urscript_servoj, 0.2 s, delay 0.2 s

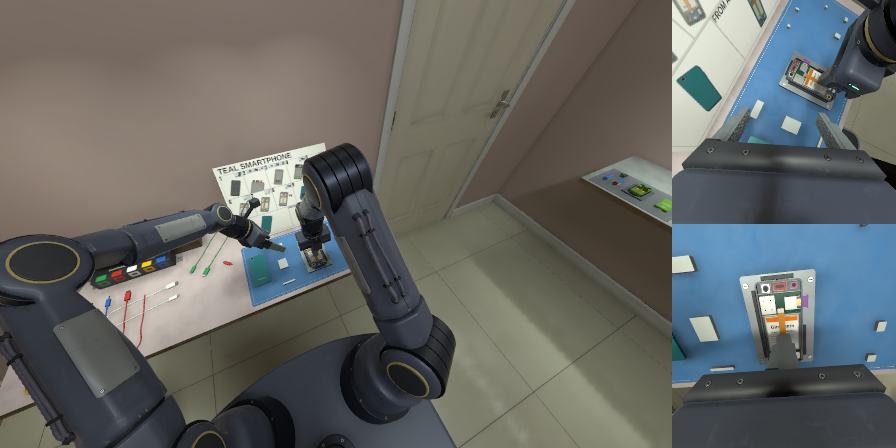R joints -28 54 -31 97 9 36 1, 490 -144 33, 0 0 -100, 0 -100 0, 0. L joints 3 54 24 85 -12 37 -49, 547 -17 105, 7 -54 -84, -93 -34 14, 96. Torso joints 529. Base. Head -24 50. Camera 45 -31 736, 59 -26 -77, -40 -92 0
servoj([-0.4943, 0.9446, -0.5471, 1.6930, 0.1514, 0.6351, 0.0156]) # right
rq_move(255) # right
servoj([0.0566, 0.9470, 0.4104, 1.4856, -0.2076, 0.6468, -0.8579]) # left
rq_move(32) # left
set_torso([0.529])
set_base([0.000, 0.000, 0.0000])
set_head([-0.4149, 0.8697])

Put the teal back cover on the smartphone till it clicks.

servoj([-0.3545, 0.9010, -0.4074, 1.6442, -0.0528, 0.6704, -0.4398]) # right
rq_move(209) # right
servoj([0.1889, 0.6676, 0.3607, 1.7415, -0.1374, 0.6411, -0.7413]) # left
set_base([0.000, 0.000, 0.0001])
